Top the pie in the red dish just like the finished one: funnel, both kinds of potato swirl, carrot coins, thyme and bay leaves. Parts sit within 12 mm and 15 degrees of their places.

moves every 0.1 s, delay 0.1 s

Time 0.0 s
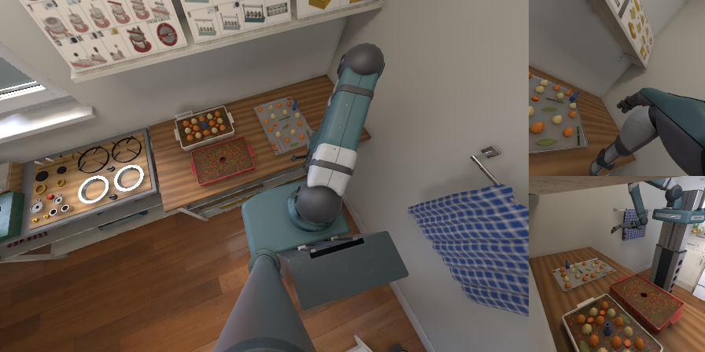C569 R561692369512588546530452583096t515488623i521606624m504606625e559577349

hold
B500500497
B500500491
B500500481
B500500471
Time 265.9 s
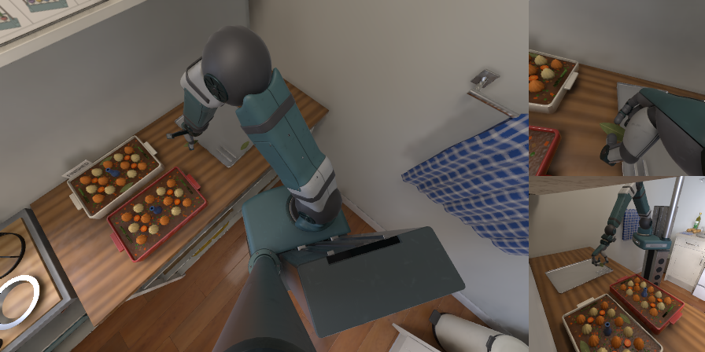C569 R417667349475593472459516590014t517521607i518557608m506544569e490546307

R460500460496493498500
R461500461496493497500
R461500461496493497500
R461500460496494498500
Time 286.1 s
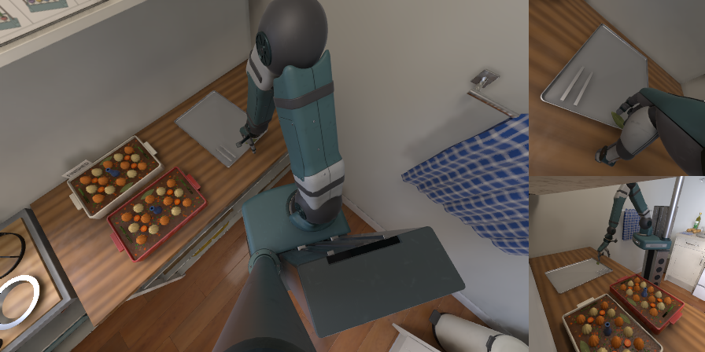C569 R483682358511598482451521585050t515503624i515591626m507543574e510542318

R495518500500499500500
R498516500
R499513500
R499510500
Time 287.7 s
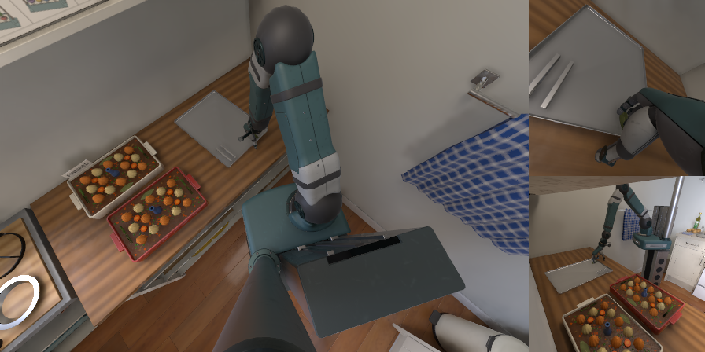C569 R485691370509598481458521588050t515503624i515592625m507543574e509551329

R504499508
R502497503i500499500
R501489500
R502480498
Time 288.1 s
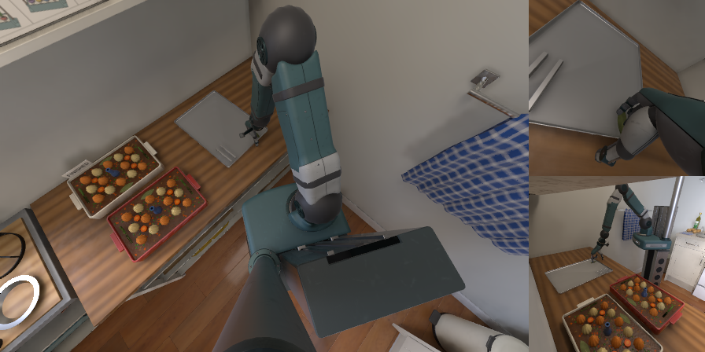C569 R486690374509598481460521589050t515503624i515592626m507543574e510551330

R509479493500501500500
R515483488500503500500
R516490487500503500500
R513496489500502500500
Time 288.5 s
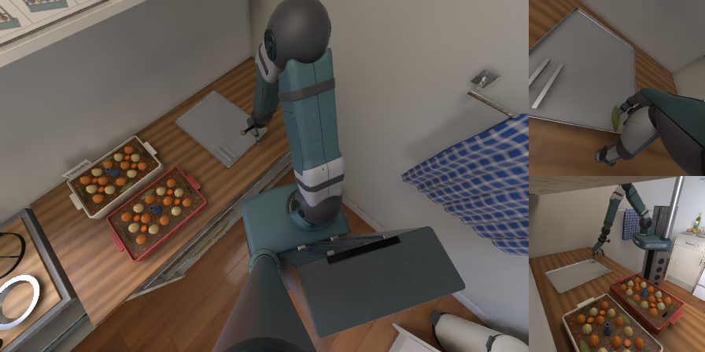C569 R490683371508598481462521590050t515503624i515591625m507543574e514545323

R508500494
hold
hold
hold
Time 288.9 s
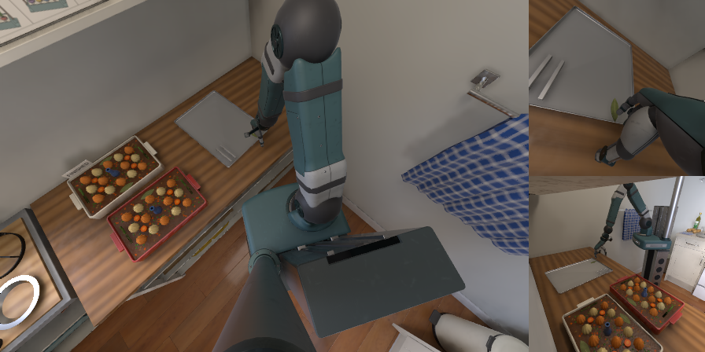C569 R493682368508598481463521591050t515503624i515591625m507543574e516543322

hold
R498507499
R496515498500499500500
R496518499
R498516500500499500500
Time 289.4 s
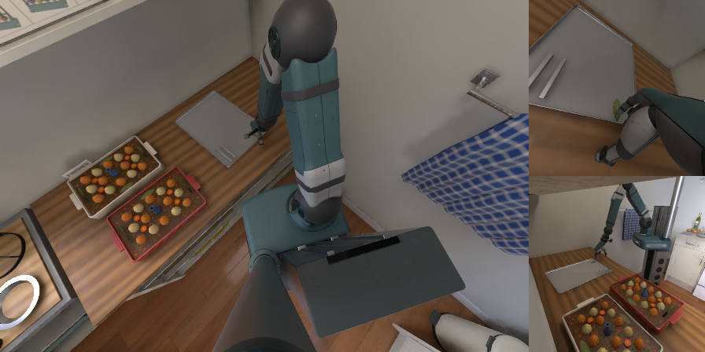C569 R492685367508598481463521590050t515503624i515591625m507543574e515545324

R500513499
R500510500
R503506504500501500500
R506502508500503500500
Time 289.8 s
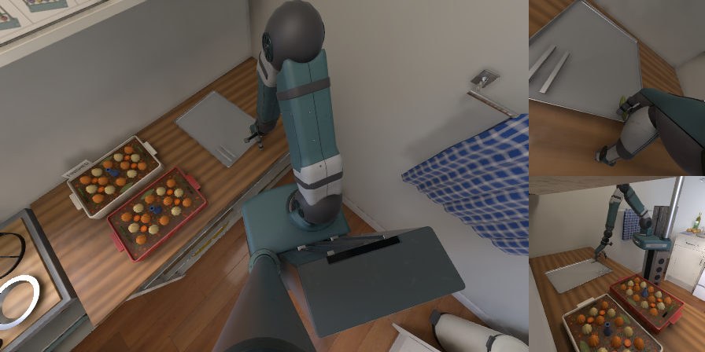C569 R492691367508598481462521590050t515503624i515591625m507543574e512549328

R508500510500503500500i500501500
R508500510500503500500
R505499506
R502497503t500501499i500497496
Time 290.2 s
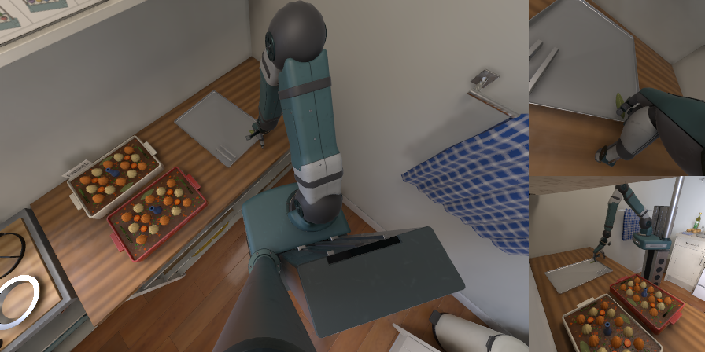C569 R495691371507598481466521592049t515503624i515591625m507543574e514550330

R501491502501501501500t501507494i501488483
R500485502501504502500t501512485i501488483
R499486503502508505500t501510484i501491488
R498492505504511507500t500508488i500497496
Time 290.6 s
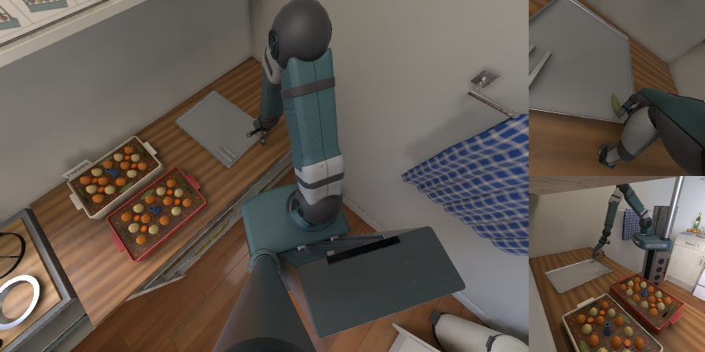C569 R495687372505598481468520593035t516511618i516579611m507543574e516548328

R498497507504513508500t500503495i500498500
R498499508504514509500t500503498i500499500
R498500507505514510500t500501499i500497499m500500499
R498502507505513510500i500499500m500500501
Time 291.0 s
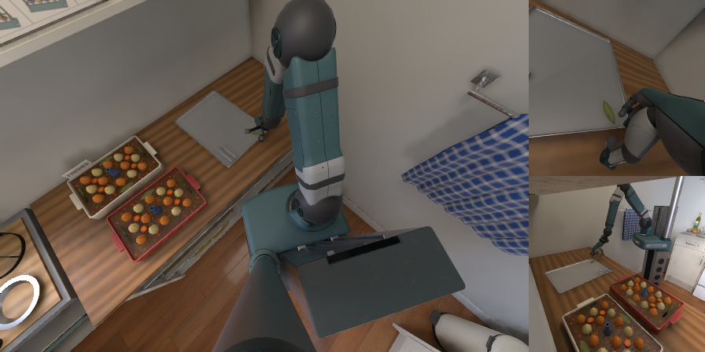C569 R493685375490599487484512598026t516518607i516575608m507543574e516547327

R498503507504513510500
R498502507504513511500i500501500
R498502506504512511500
R497503507504512511500
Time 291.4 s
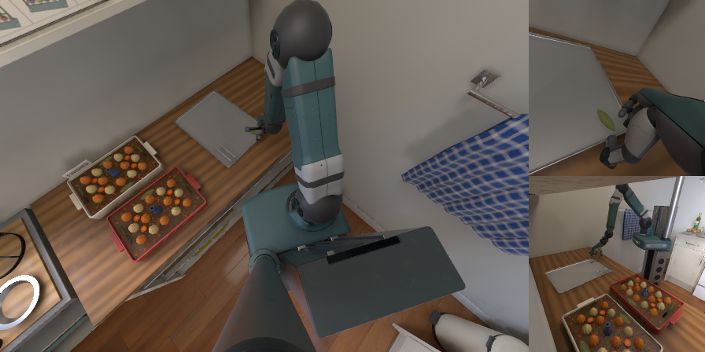C569 R492686379473596497503504600025t516519606i516574608m507543575e516550330

R497503507504512512500
R498502506504511512500
R499502505503509510500
R499502505503507508500
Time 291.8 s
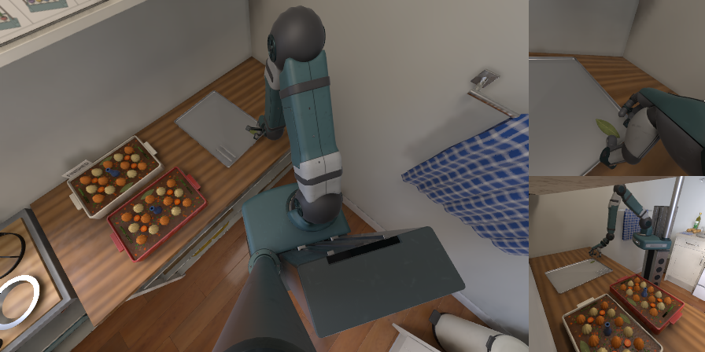C569 R490687382458590508519501598025t516519606i516575607m507543575e515554334

R498502504502505507500
R499501503502504505500
hold
hold
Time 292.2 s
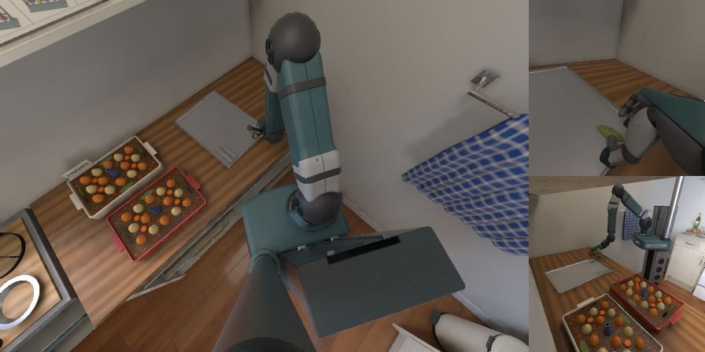C569 R489687384450585515528500596025t516519606i516575607m507543575e514557337

hold
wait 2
R496509504
R493517507500499500500
R493520507
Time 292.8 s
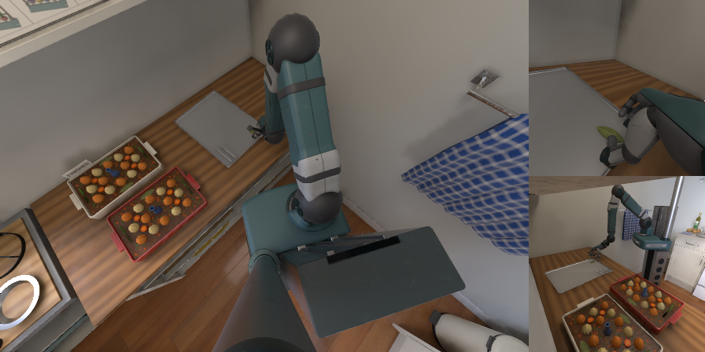C569 R488689385449585515528500596025t516519606i516575607m507543575e513559338

R497519504
R499516501500500500500
R500513500
R500507500
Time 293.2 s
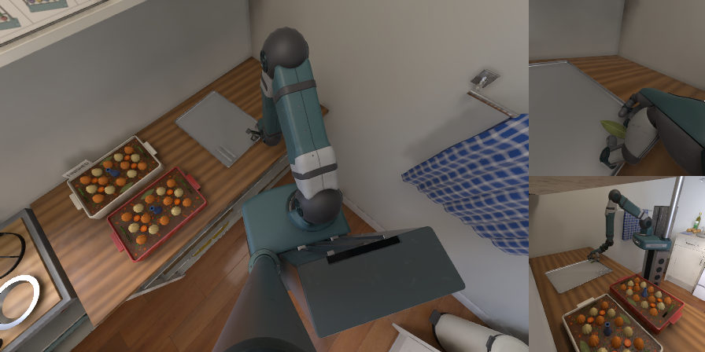C569 R486697386449585514527500596025t516519606i516575607m507543575e511566343

R501503499t501500501
Rt500504501i500496501
hold
Rt499504500i500496501
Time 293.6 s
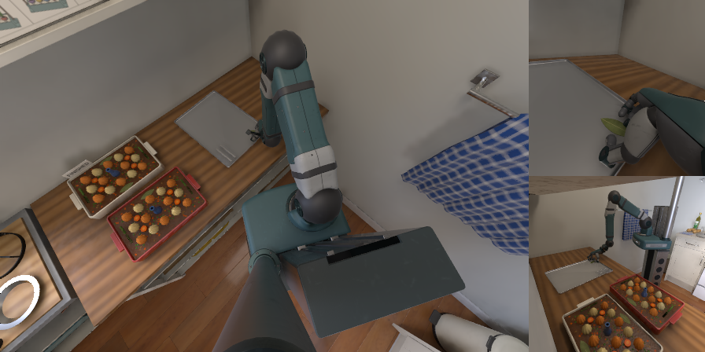C569 R486698386449585514527500596024t518519606i517574607m507543575e511567344

Ri501496501
Ri501495501
Rt499503500
Rt499504500i500495500
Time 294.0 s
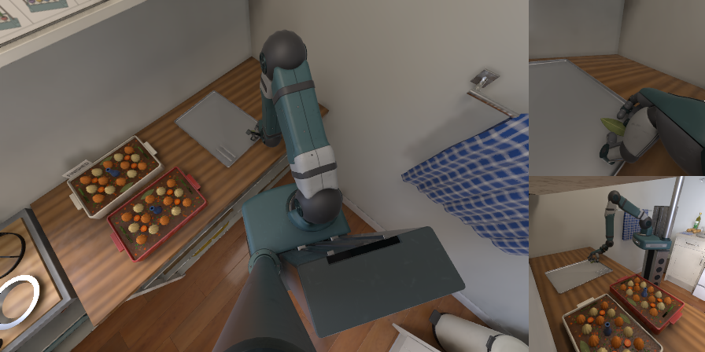C569 R486698387449585515527500596018t518522606i518568607m507543575e511567344

Rt499504500i500495500
Rt499504500i500495500
Rt499504500i500496500
Rt499500500i499500500
